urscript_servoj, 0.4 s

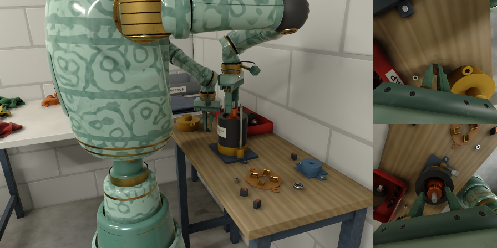R joints 95 11 -108 105 -121 87 -64, 373 -3 949, 1 -1 -100, -73 -69 0, 48. L joints 64 47 -98 106 83 -81 -36, 375 219 804, -1 0 -100, -81 59 1, 11. Torso joints 378. Base. Camera -77 -857 1243, 29 89 -34, 94 -33 -4
servoj([1.6580, 0.1986, -1.8901, 1.8341, -2.1082, 1.5156, -1.1195]) # right
rq_move(143) # right
servoj([1.1202, 0.8187, -1.7074, 1.8528, 1.4520, -1.4130, -0.6334]) # left
rq_move(230) # left
set_torso([0.378])
set_base([0.000, 0.000, 0.0000])

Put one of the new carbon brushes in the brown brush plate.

servoj([1.7701, 0.2819, -1.8367, 1.9308, -2.0276, 1.5791, -1.1619]) # right
rq_move(124) # right
servoj([1.1211, 0.8174, -1.7077, 1.8537, 1.4526, -1.4154, -0.6303]) # left
rq_move(255) # left
set_base([0.000, 0.000, -0.0003])
